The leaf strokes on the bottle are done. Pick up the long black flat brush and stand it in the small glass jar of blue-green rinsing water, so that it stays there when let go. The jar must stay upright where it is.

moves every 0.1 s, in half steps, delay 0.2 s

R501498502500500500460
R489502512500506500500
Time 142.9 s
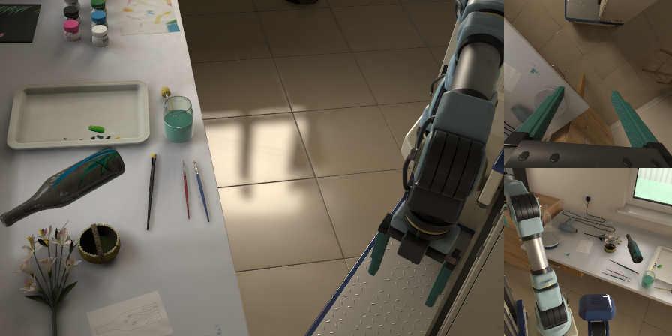C547 R567704384500600501583500445080e600634467

R469510529500514503500
R449520548502522506500
R432526565502530506500
R423532573502534509500
R420532576502536509500
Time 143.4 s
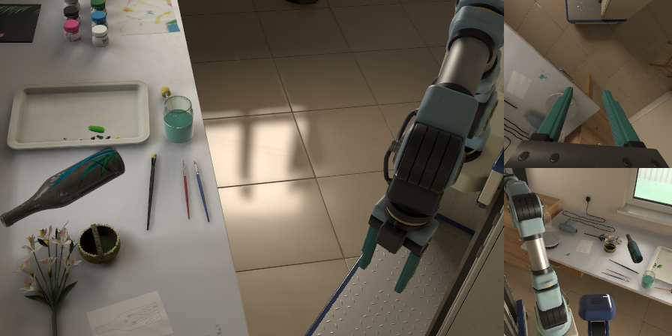C547 R559708391498600502576503435046e600632470

R420534573502536509500
R420536573502536509500
R422536574502536509500
R422536572502536509500
R422538572502536509500
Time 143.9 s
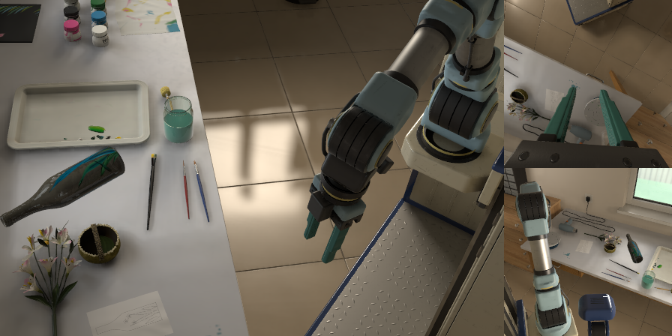C547 R538717411491599505549509413040e597631476

R423540573502536509500
R425540572503538510500
R425542569503538510500
R428542566502536509500
R428542566502536509500
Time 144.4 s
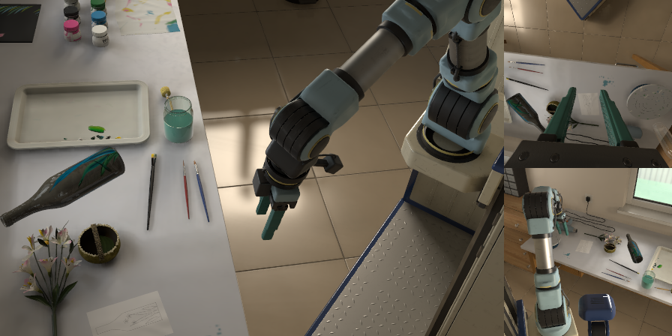C547 R517728430486598512516514402040e591632476

R429540565502538509500
R431540564503538510500
R435542563503536510500
R438542560502536509500
R440540559502538509500
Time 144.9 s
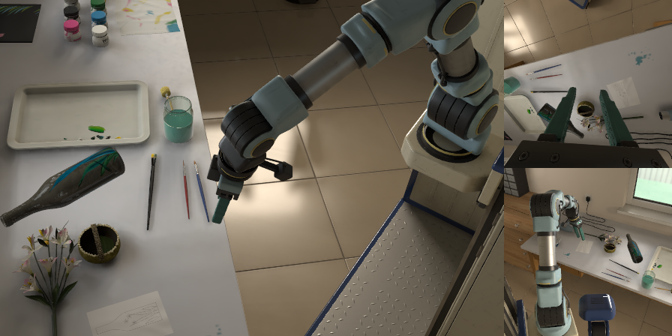C547 R498740448484597520480516403040e581638473

R442540555502538509500
R446542554502536509500
R449540551502536509500
R451538550503538510500
R454540547503538510500
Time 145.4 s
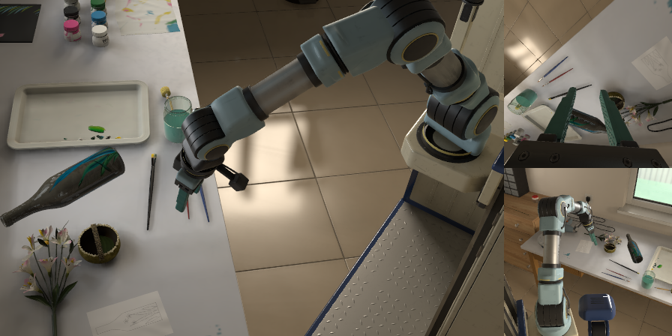C547 R482752463485595527447515417040e569648469

R458538543501536510500
R459538545501536510500
R462536542502536509500
R466536537502536509500
R472534535503538510500
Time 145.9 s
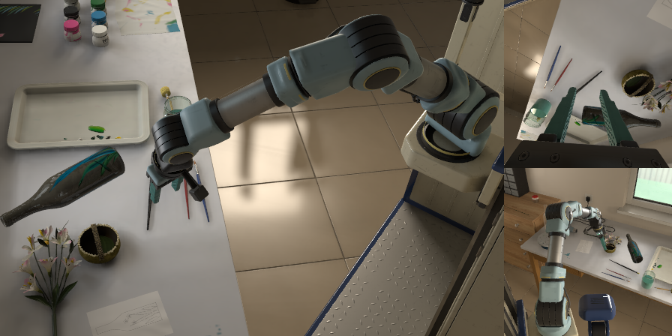C547 R470763476488593534420511441040e558660465

R475532532503538510500
R478530529502536509500
R481530527502536509500
R488528523502534509500
R491522518501530507500
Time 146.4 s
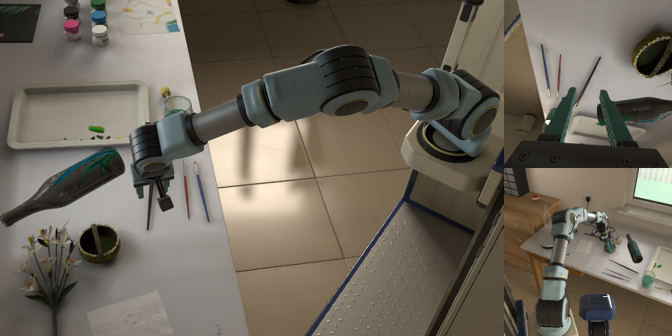C547 R462772484493591540404505472040e548673464

R495518515501524507500
R498520513501516504500
R499514508501508502500
hold
hold
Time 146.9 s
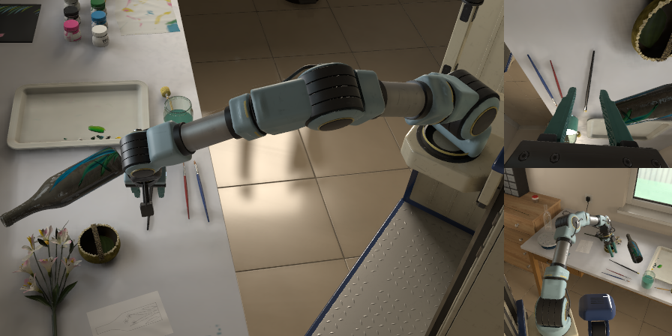C547 R460778489498591542400500495040e543682463

R501496502498500501500
hold
R500502503500500500484
R497514515
R494528534
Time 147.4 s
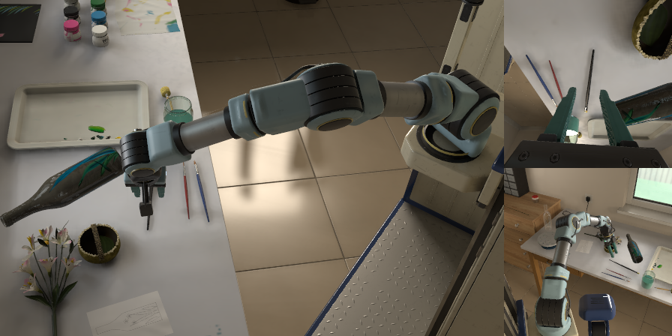C547 R460779489498591542400500495039e543682463

R495546549
R494558552
R497552539
R498540525
R500528516
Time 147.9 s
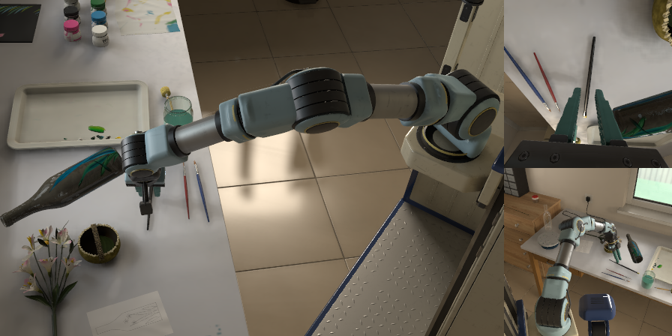C547 R459790500498591542400500495024e539687467

R501518510
R501508504
hold
hold
hold
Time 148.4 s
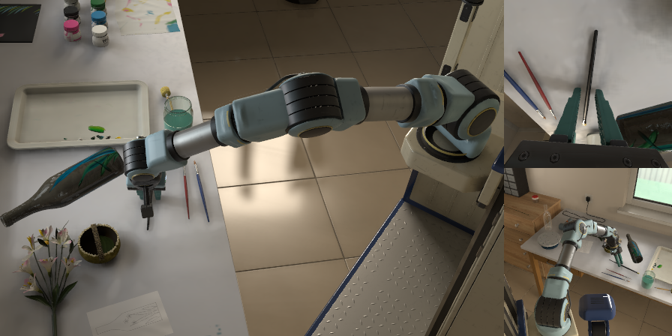C547 R458796503498591542400500495024e537692469

hold
hold
R502496499
hold
hold
R501498502500500500476
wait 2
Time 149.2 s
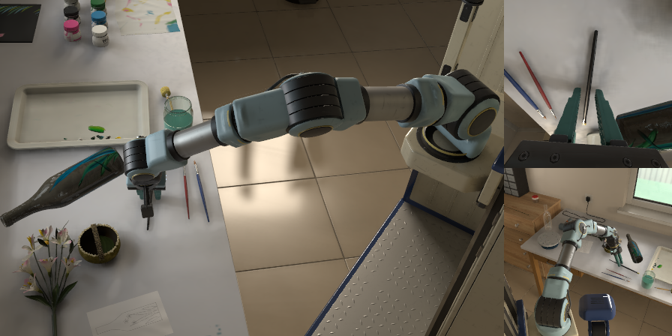C547 R459796502498591542400500495024e537691468

hold
hold
R500488500
R501472502
R501448502496502501500
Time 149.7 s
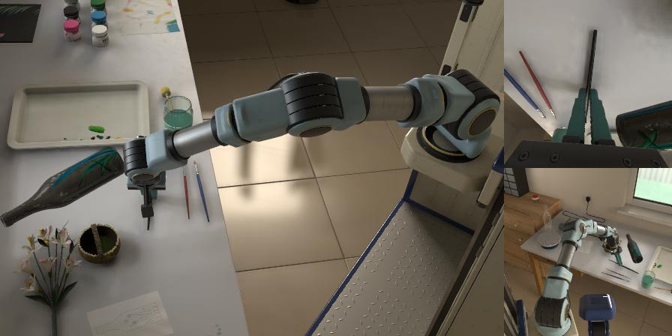C547 R459796502498591542400500495006e537691468

R500428503487504500500
R498410504479504502500
R498398510473506502500
R500392516469506503500
R501392523466508503500
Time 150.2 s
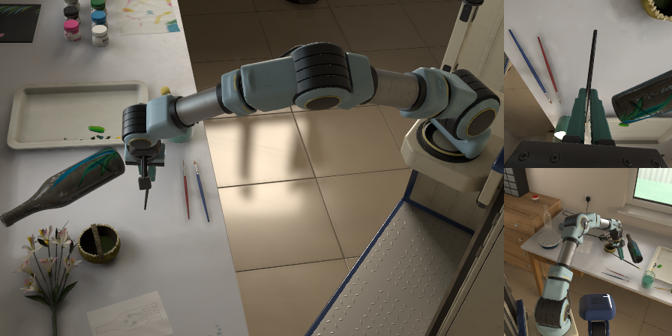C547 R458778503497595532400498498006e539679474

R505396527463508503500
R507404533463508503500
R511412541463508503500
R512424545461508504500
R511434551461508504500
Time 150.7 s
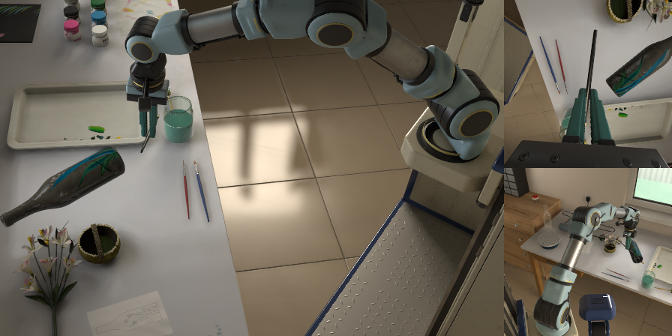C547 R459751510496600500400496506006e545660494

R514444554461508504500
R514456551466506503500
R512468545471506503500
R509482529483504501500
hold
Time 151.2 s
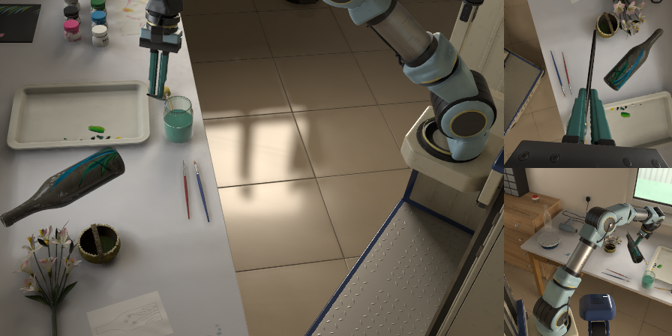C547 R462736523491594467401496515006e550652515

hold
R500500500500500500500
R501498502
R503496503497500500500
R507486515490502501500
